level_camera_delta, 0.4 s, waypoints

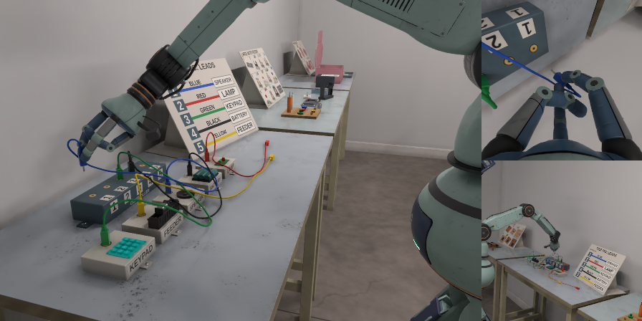R -313 246 740, -63 64 -44, -54 -77 -35, 18, tips 0 28 101, 11 1 146, -11 1 145. Base. Camera 378, 0 33 94, 100 0 0

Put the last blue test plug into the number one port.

R513536496500500501485i484498493m515499493 B500500500
